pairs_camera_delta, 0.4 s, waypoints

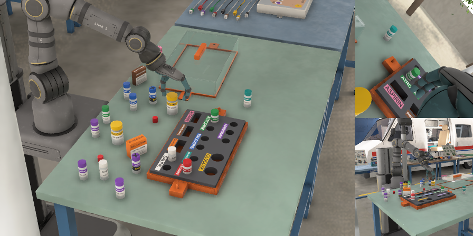R -9 -74 1854, 1 82 57, 97 13 -20, 53, tips 13 7 104, 17 72 105, 3 73 105. Camera 1120, -1 -82 -58

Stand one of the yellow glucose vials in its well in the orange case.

position x=-8 y=-22 z=+58 rotation rx=+0.6 ry=-3.2 rz=-1.8 grip=-1 thumb thumb_x=+0 thumb_y=+1 thumb_z=+0 index index_x=+0 index_y=+0 index_z=+0 middle middle_x=+0 middle_y=+0 middle_z=+0
